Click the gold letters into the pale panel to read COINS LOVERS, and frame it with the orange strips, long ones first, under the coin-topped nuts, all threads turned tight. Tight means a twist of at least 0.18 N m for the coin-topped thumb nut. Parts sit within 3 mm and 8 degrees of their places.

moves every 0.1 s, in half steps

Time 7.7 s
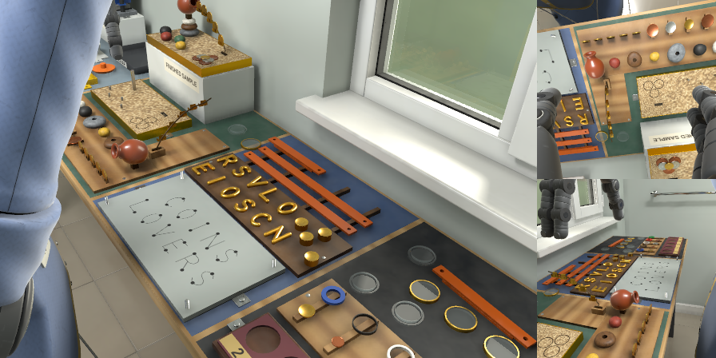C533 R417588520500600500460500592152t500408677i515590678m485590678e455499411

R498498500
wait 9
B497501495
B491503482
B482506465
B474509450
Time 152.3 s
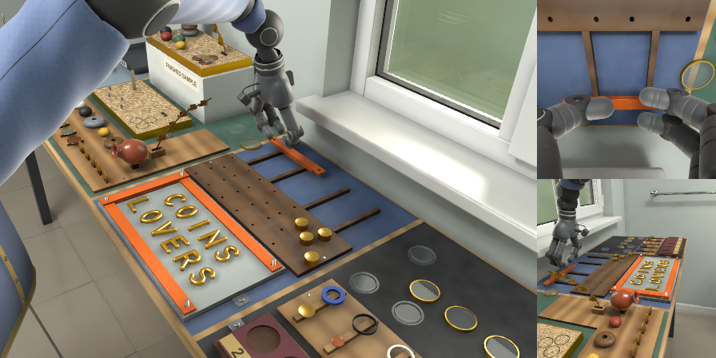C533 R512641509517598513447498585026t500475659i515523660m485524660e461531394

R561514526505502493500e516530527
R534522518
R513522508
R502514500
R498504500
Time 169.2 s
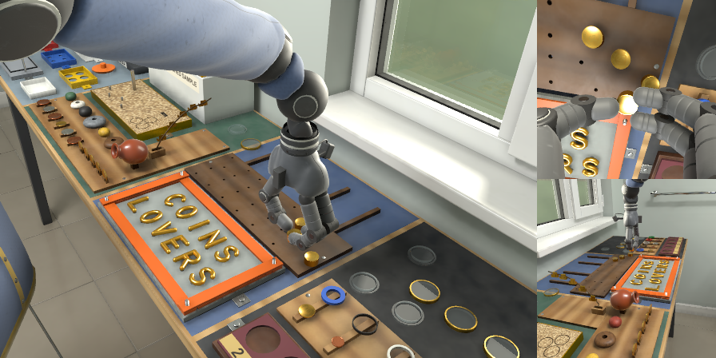C533 R514643426501600501568500427013t500481659i515516660m485515660e452516337

R443508454498446502500e481494452
R458514469498464502500e486494471
R478520484500482502500e500504488
R490518496500494502500e509508497
hold
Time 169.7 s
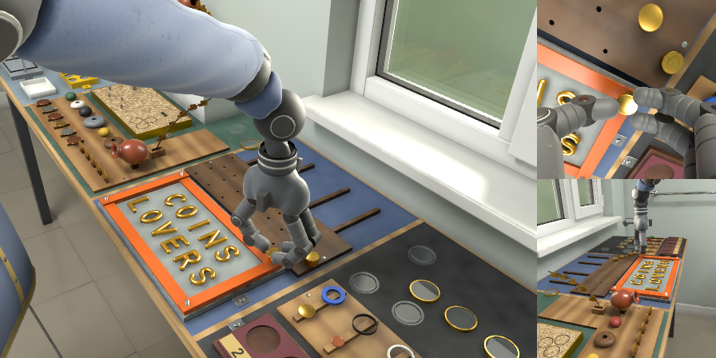C533 R505648418500600501587500450013t500481659i515516660m485515660e449516329

hold
hold
hold
R498500498
R499504494
R499510496
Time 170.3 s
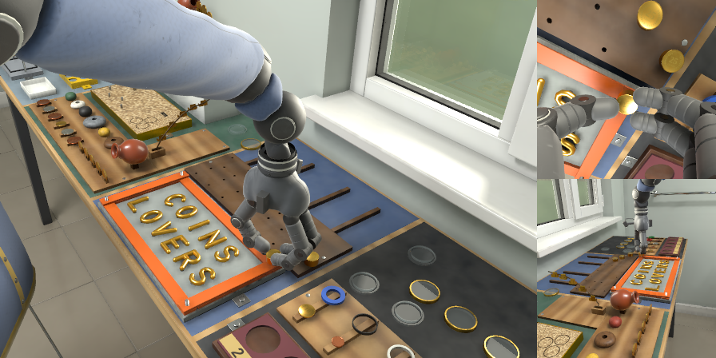C533 R505648418500600501586501450013t500480659i515516660m485515660e449516329

R498512498
hold
hold
R498508498498540500500
R498508500498582500500
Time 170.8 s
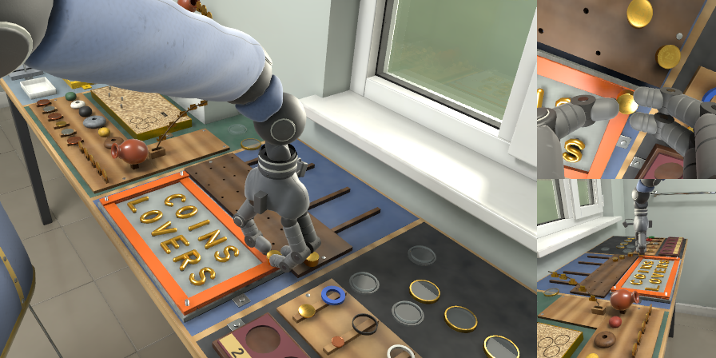C533 R505649418500600500575500434013t500480658i515517660m485515659e451517329

R498508502500598500500e530532481
R498508502500600500500e527530482
R497506504500602500500e527530484
R499506504498602502500
R499504504498600502500
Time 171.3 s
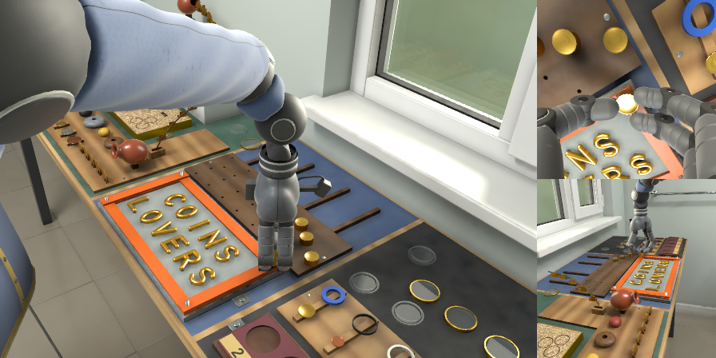C533 R505649418499600500501500400013t500480658i515517660m485515659e457524324

R499504504498600500500e525530486
R500504502498600500500
R500502502498602500500e523528485
R500502502500602500500
R498504500500600500500e521526485
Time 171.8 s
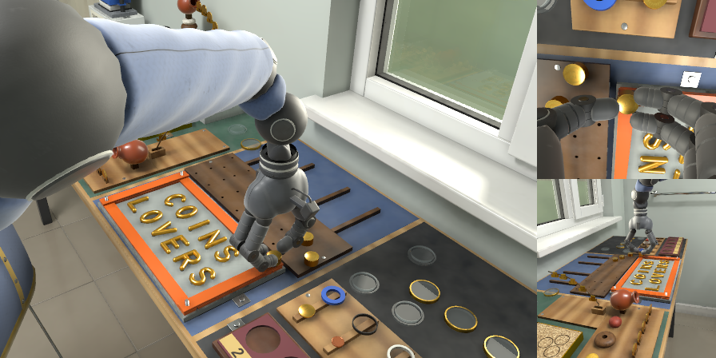C533 R505649418499600501420500440013t500481658i515517660m485515660e462531320

R498504500498600500500
R498504500498600500500
R498502500498602502500e520530489
R498502500498602502500
R496504499498600500500t500509496i500490494e518526491
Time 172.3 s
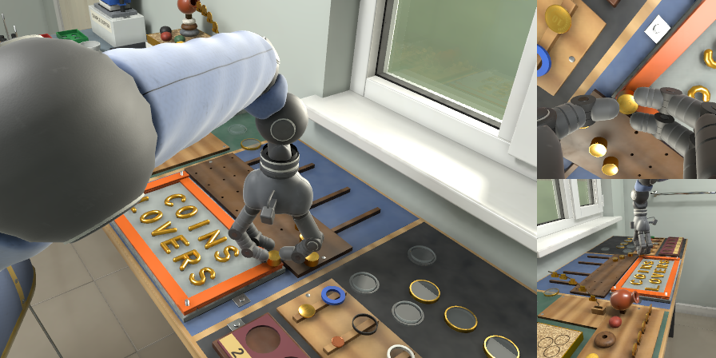C533 R505649418499600500404499529013t500481658i515517660m485515660e466537318

R496504499500600500500
R496502499500600500500e518526491
R496502499498600502500
R496504499498598502500e515524494
R496502499500596502500
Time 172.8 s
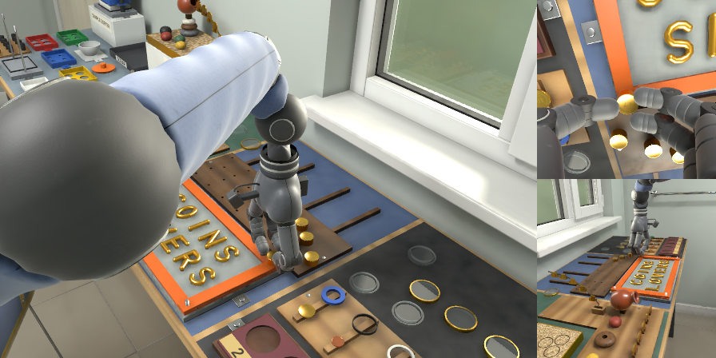C533 R505649418500600500473500596013t500481658i515517660m485515660e470542316

R494502499500598500500e516526490
R494504499500598500500
R494502501500594502500e513522494
R496502501500590502500
R496502501498588502500e499498504
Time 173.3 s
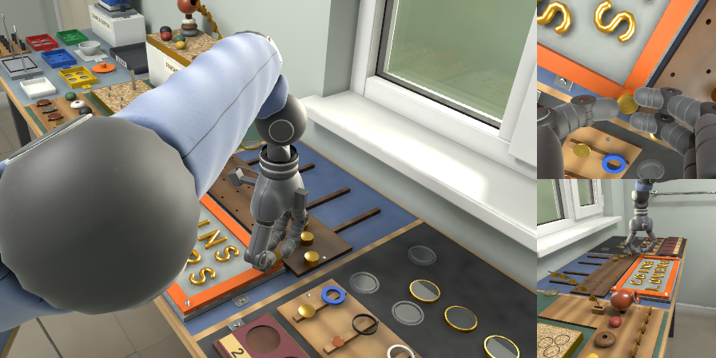C533 R505649418500600500549500587013t500481658i515517660m485515660e473547314

R496502501500588500500e493490503
R495502503500588500500e500502498
R496502501500562500500
R496502501500528500500
hold
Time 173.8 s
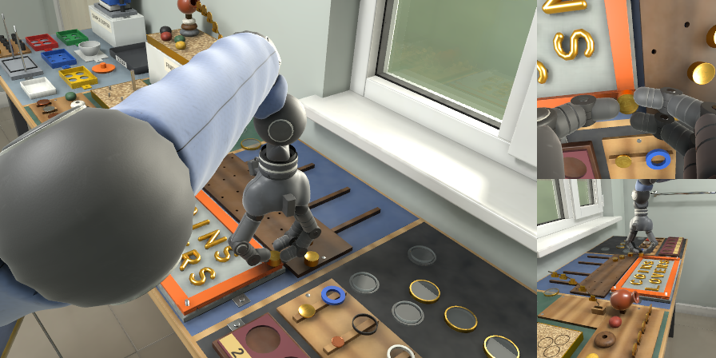C533 R505649418500600500590500543013t500481658i515517660m485515660e472546314

hold
R498498502
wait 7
R498500502500498500500t500507497i500491494m500493497e498496502
R496502501500496500500t500503499i500496498m500497499e493488503
R495502503500496500500t500499500i500501500m500501500e489484504
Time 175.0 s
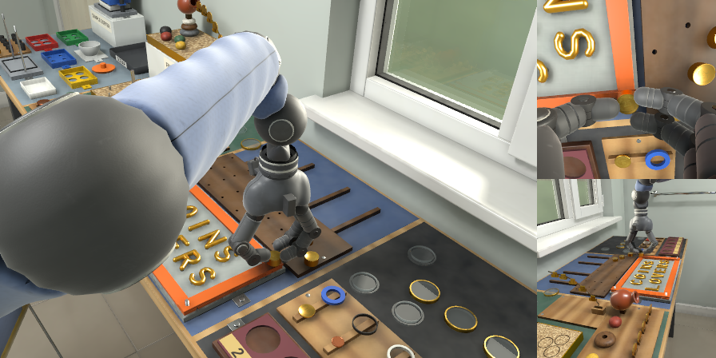C533 R505649418499600500590500545013t500481658i515517660m485515660e471544315

R495502503500488500500t500498500i500502500m500502500e489484504
R498504502500456500500t500496500i500504500m500503500
R498502502500422500500t500495500i500505500m500504500e489484504
R500500502500404500500t500496500m500504500
R500498502502402498500t500498500e487480506
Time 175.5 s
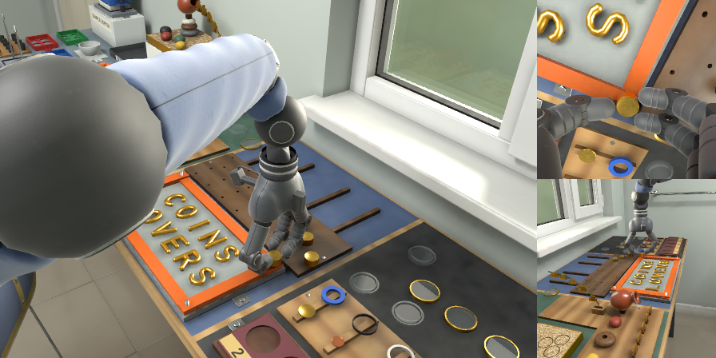C533 R505650418499600500549500587023t500476658i515522660m485520660e468539317

R500500502502402498500m500503500
R498498502500402500500t500500501e487482506
R498500502500406500500
R500498502500412500500
R500498500500412500500
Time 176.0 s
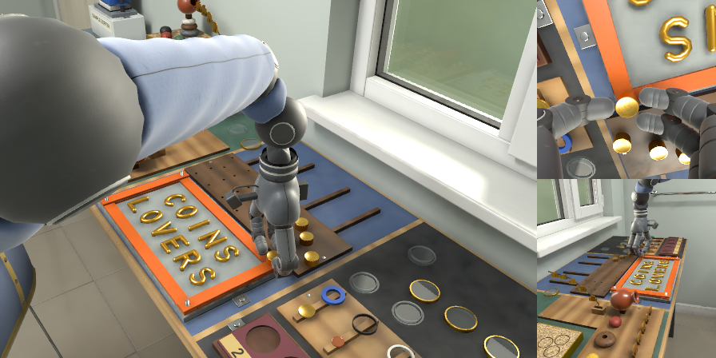C533 R505650418499600500464500593025t500475659i515523660m485522660e464534319

R500500502500408500500
R497500504500404500500
R497498504502402498500
R498496502502402498500e487480508
R500496502500404500500
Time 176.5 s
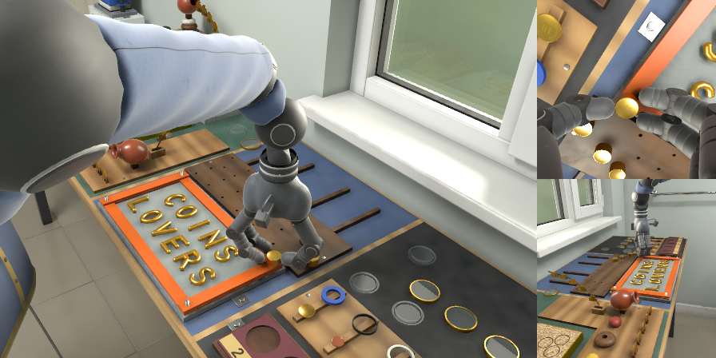C533 R505650418500600500404499529025t500475659i515523660m485523660e461530321

R499496504500404500500e485478518
R499498504500402500500
R498496502500402498500e482478513
R498498502502402498500
R498498502502402500500e482478513
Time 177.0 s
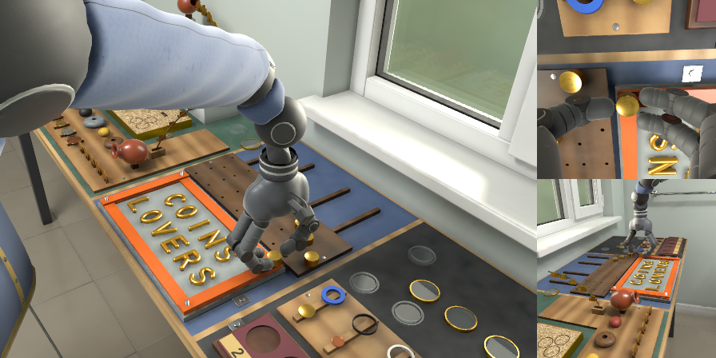C533 R505651418500600500419500442025t500475659i515523660m485523660e456523325

R498498502500404500500
R498496502500402498500
R496498501500402500500e481478517
R496498501500402500500
R498496502500404500500e478478521
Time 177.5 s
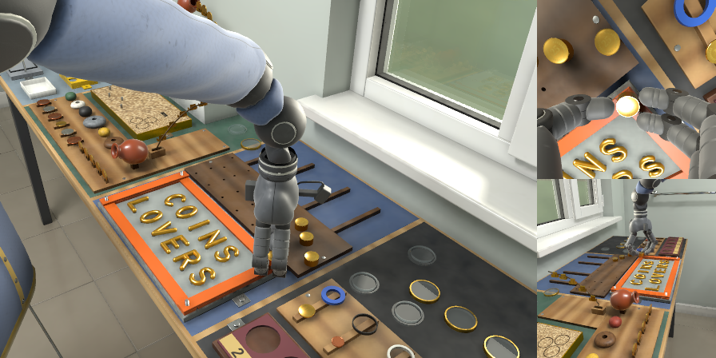C533 R505651418499600500497500400025t500475659i515523660m485523660e450516331

R498498502502402500500
R498496502502398500500e478478523
R498498500500398498500
R498496502500398498500
R496498501500420500500
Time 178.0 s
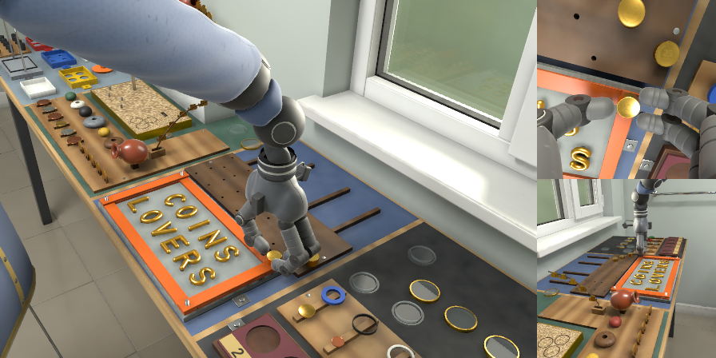C533 R505651418500600500578500438025t500475659i515523660m485523660e444510337

R498498500500462500500
hold
hold
hold
R497496504500502500500t500506500i500495500m500496500
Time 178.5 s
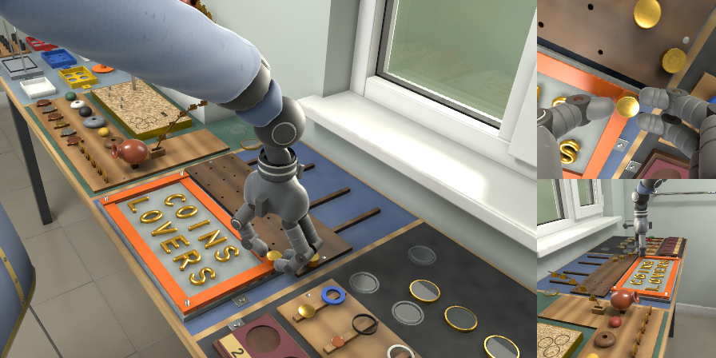C533 R505651418500600500584500445024t500476659i515523660m485522660e443509338

R498496502500504500500e512510488
R500498502500504500500i500495500m500496500
R500500500500512500500t500498500i500499500m500496501
R500498502500546500500t500499499m500501500
R500498502500580500500t500503498i500497499m500498499
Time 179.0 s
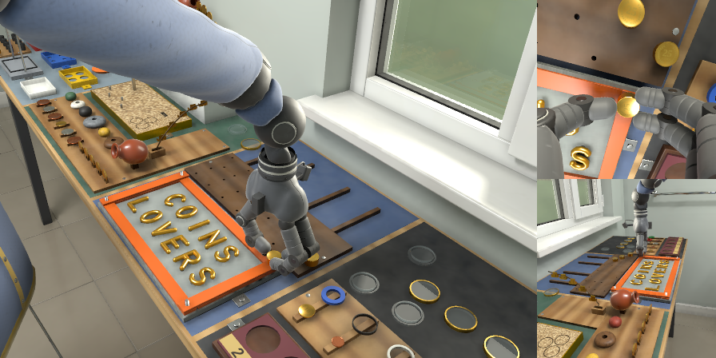C533 R505650418500600500568501426018t500478659i515518660m485519660e445511335

R500500502500596500500t500508496i500494497m500495497e528526478
R498498502498600500500t500511495i500491496m500492496
R498498502498600500500i500493496
R498500502500600500500i500491496m500492497e526528478
R498500502500600500500
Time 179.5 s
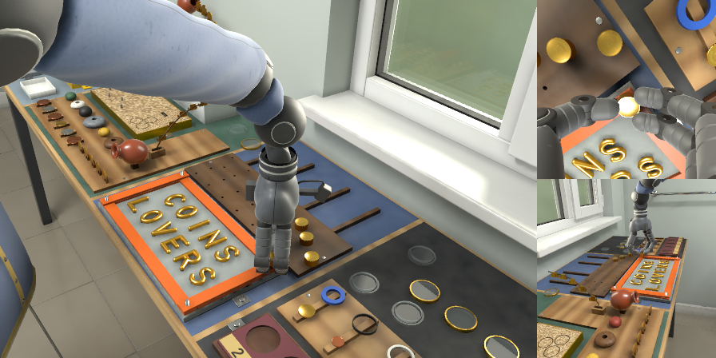C533 R505650419500600500490500400014t500481657i515517660m485517659e452518329

R498500502500600502500
R498500502500600502500e525528482
R498500502498600500500
R496500501498600500500
R496500501500600500500e523530484
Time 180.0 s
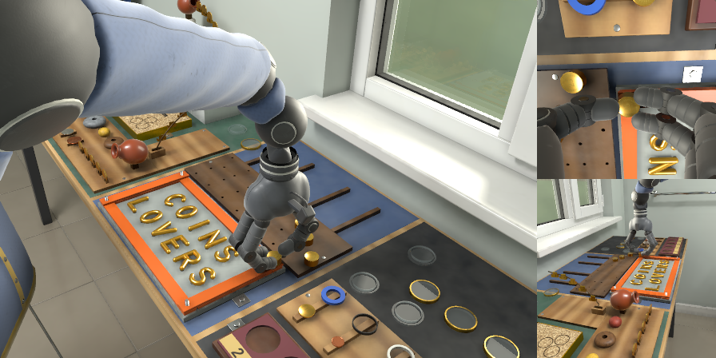C533 R505650418500600500414500449013t500481657i515517661m485517660e458525324

R496500501500600500500
R496500501498600502500
R496500501500600502500e522526489
R496500501500600500500
R495500503498598500500
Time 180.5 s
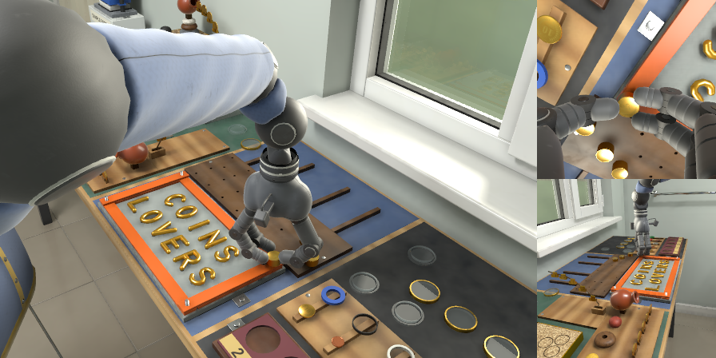C533 R505650418500600501412500548013t500481657i515517661m485517660e462531320

R495500503498598500500e520528491
R495500503500598500500
R496500501500596502500t500509496i500491494e518524491
R498500502500596502500
R497500504498596500500e517524495
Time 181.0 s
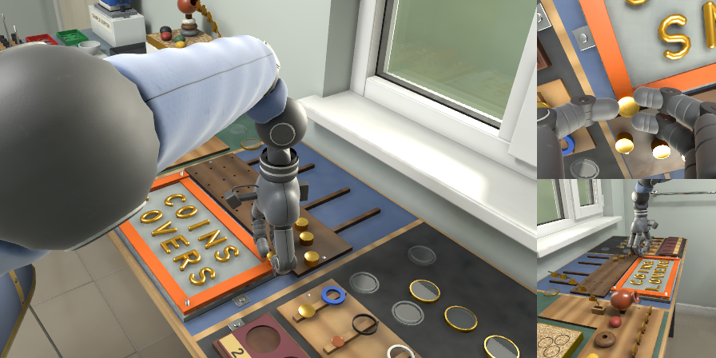C533 R505650418499600501484499599013t500481657i515517660m485517660e467537317

R497500504498596500500
R497500504500596500500e515524494
R497500504500596500500
R498500502500596500500e515522494
R498500502500594502500
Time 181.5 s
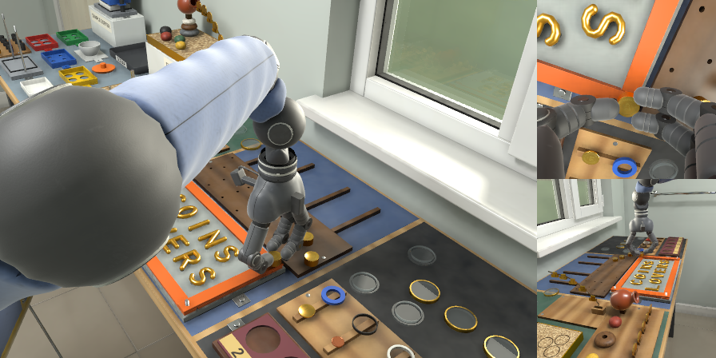C533 R505650418500600500568500574013t500481657i515517660m485517660e470543315

R498500502500594500500e515524494
R498500502498586500500
R500500502500554500500
Rt500508497i500490494m500492495
R500500502500502500500
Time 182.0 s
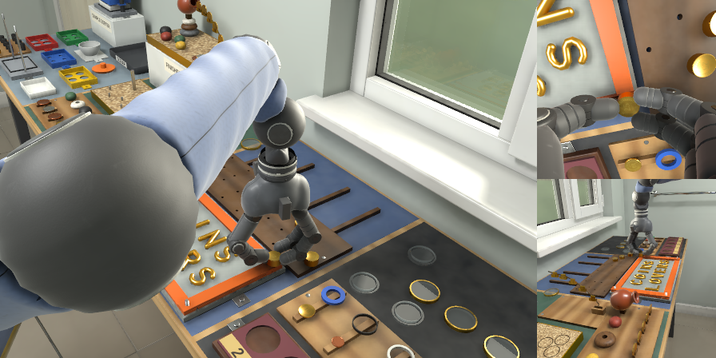C533 R505650418500600501595500532013t500481657i515517660m485517660e473547314

hold
R498498502500500500500
hold
hold
hold
R500498502500496500500t500507498i500492495m500494496e496494501
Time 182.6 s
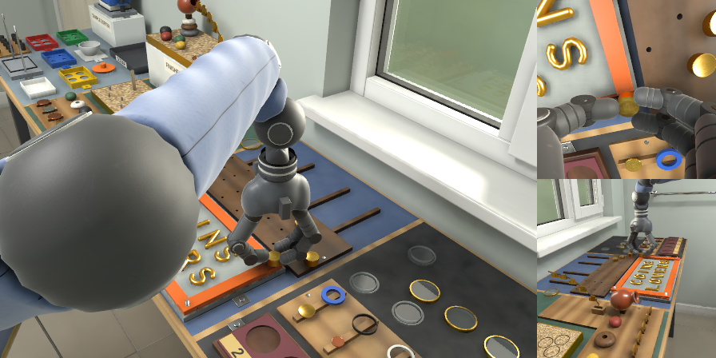C533 R505650418500600501595500531013t500481657i515517660m485517660e473547314

R500500502500494500500t500502499i500497498m500497498e491484505
R500500502500494500500t500499500i500501500m500501500e489482506
R500500502500488500500t500498500i500502500m500502500e489482506
R500500502500458500500t500497500i500504500m500504500
R498498500500426498500t500497500i500504500m500504500e489484504
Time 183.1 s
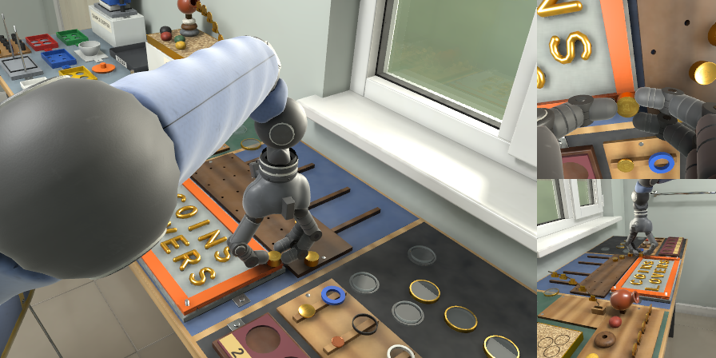C533 R505651418499600500588501547018t500478658i515519660m485519660e470542316

R498498500500408498500
R498496502500404500500e487480506
R500498502500402500500i500501500m500501500
R500498502500402500500t500500501i500501500e487480508
R500496502500406500500
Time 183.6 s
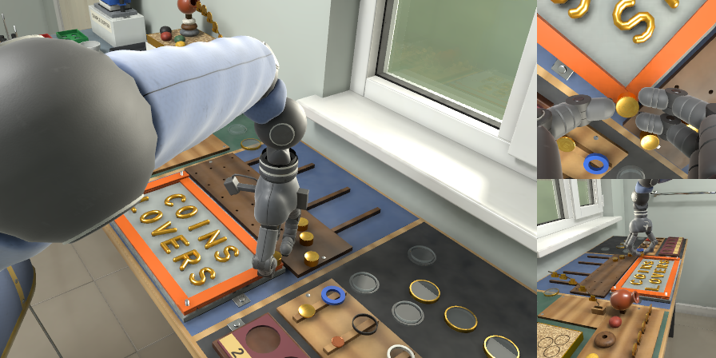C533 R505651418499600500519500598023t500476658i515522660m485522660e466536318

R498496502500412500500
R498498502502412500500
R500498502502408500500
R500498502500404500500
R497498504500404498500
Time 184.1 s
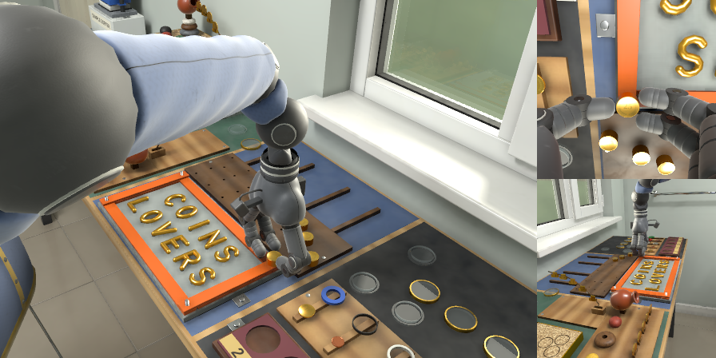C533 R505651418499600500438499578023t500476658i515522660m485522660e463532320

R497498504500404498500e486480510
R500496502500404500500
R499496504500402500500e486478514
R500498502502402500500
R498496502502402500500e482478513
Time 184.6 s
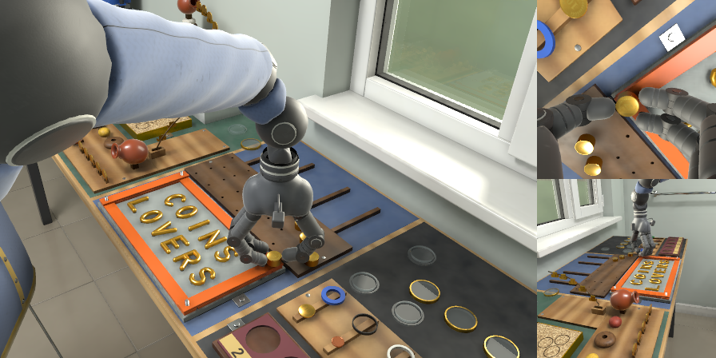C533 R505651418499600500400499499024t500476658i515522660m485522660e459526323

R497498504500404498500
R497496504500402498500e481476519
R498498502500402500500
R498498502500404500500e481478515
R498498502502404500500
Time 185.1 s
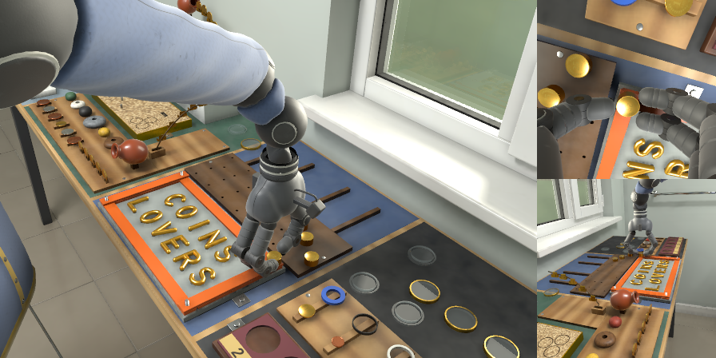C533 R505651418499600500440499420024t500476658i515522660m485522660e453519329

R498496502502402500500e481478517
R498496502500402498500
R496496501500400498500
R498498502500398500500e478480523
R498498500502398500500
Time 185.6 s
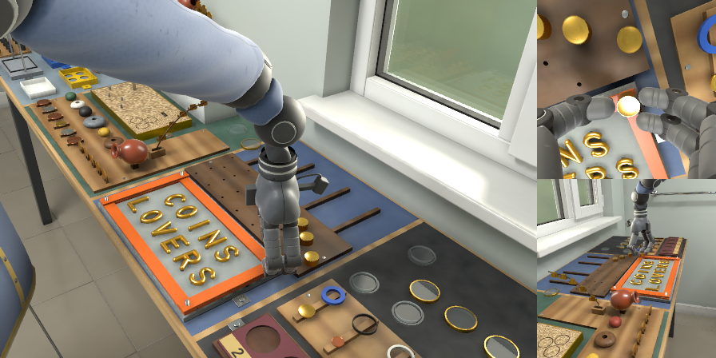C533 R505651418500600500529500404023t500476658i515522660m485522660e447513334

R498498502502398500500e478478525
R498498502500400500500
R498496502500428498500
R498496502500470498500
R498498500500494500500
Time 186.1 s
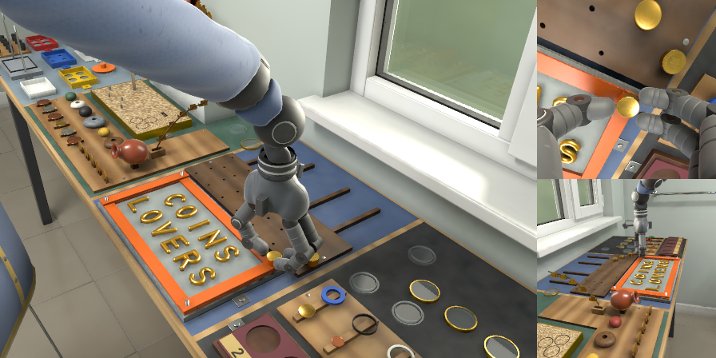C533 R505650418500600500584500446023t500476658i515522660m485522660e442508340

hold
Rt500502500i500498500m500499500
R498498502500502500500t500505500i500495500m500496500
R498498502500504500500t500505500i500495500e514512486
R498498502500504500500t500499500i500495500m500496500e517514485
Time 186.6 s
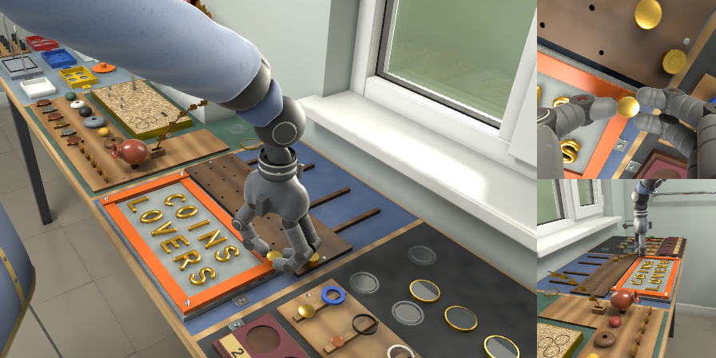C533 R505651418499600500584501446018t500479659i515519660m485520660e443509339

R500498500500506500500i500498500m500500501
R500498502500534500500t500502498i500498498m500499499
R498498502500572500500t500508496i500496497m500496497
R498498500498594500500t500511495i500493496m500492496e524524476
R498500502498600500500i500493497
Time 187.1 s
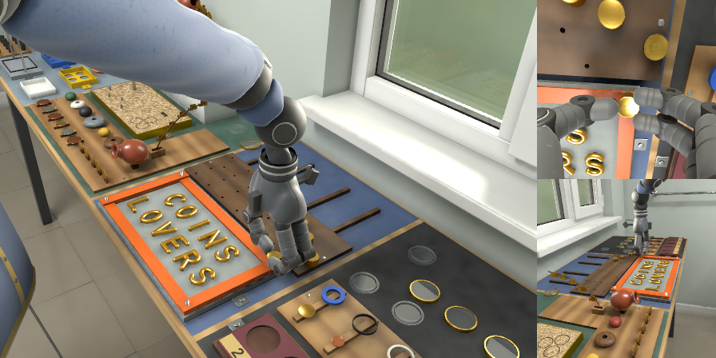C533 R505650418500600501551501414014t500480657i515516659m485518659e447513334

R498500502498600500500e526526478
R498500500500600500500t500509496i500492496m500492497
R498500502500600500500e526526480
R498500502500600502500
R496500501498600502500
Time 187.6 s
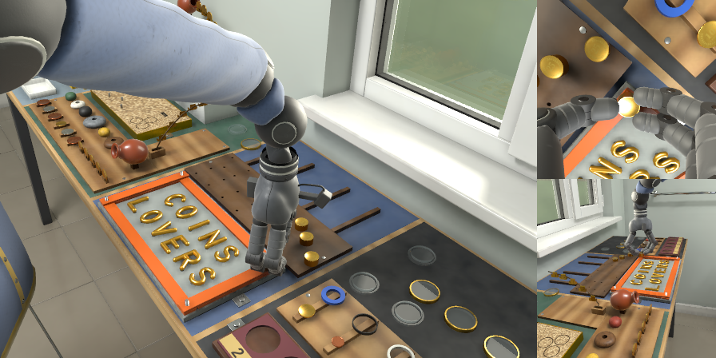C533 R505650418500600501460500408014t500481657i515516660m485518660e453519328

R496500501498600500500e525528484
R496500501498600500500
R496500501500600500500e523528484
R496500501500600500500
R496500501498600500500
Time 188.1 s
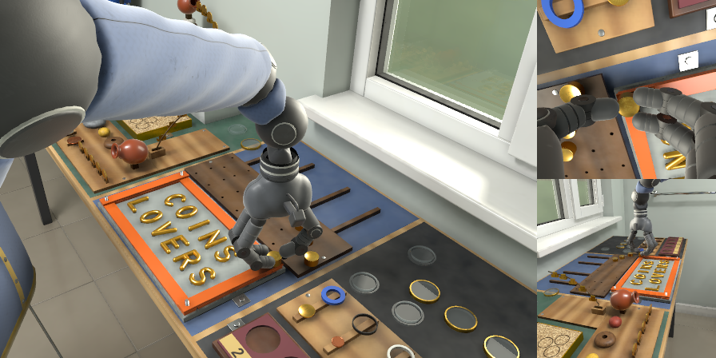C533 R506650418500600501402500478014t500481658i515516660m485518660e459526323

R496500501498598502500e522526489
R496502501500600502500
R495502503500600500500e520526487
R495500503498600500500
R495500503498598500500
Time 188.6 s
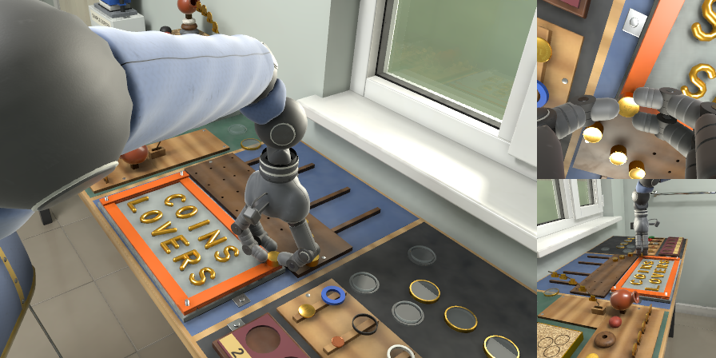C533 R505650418500600500425500566014t500481658i515516660m485518660e463532319

R497502504500594502500e518526491
R498502502500594502500
R498500502498596500500
R498500502498596500500e517524493
R498500502500596500500
